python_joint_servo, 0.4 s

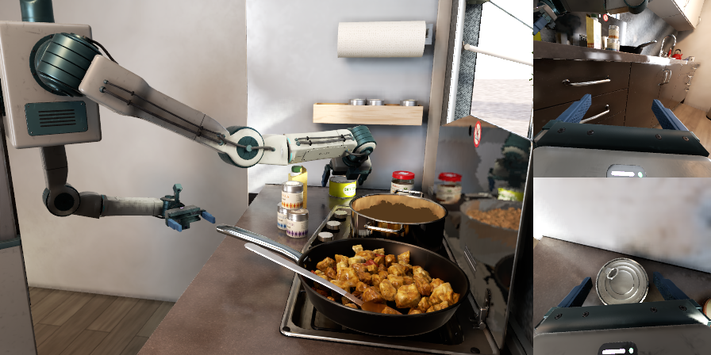R joints 58 10 32 46 -80 -77, 841 -245 963, 28 61 -74, 91 -42 0, 110. L joints -1 -3 80 88 -87 78, 443 7 826, 4 -100 0, -100 -4 0, 110. Torso joints 829. Camera -112 -1245 1336, 53 81 -26, 83 -55 0
right.servo_j([1.019, 0.180, 0.562, 0.805, -1.396, -1.347])
right.gripper.move(0.110)
left.servo_j([-0.019, -0.050, 1.390, 1.529, -1.519, 1.366])
left.gripper.move(0.110)
torso.move(0.829)

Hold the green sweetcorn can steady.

right.servo_j([1.022, 0.181, 0.555, 0.806, -1.395, -1.350])
right.gripper.move(0.045)
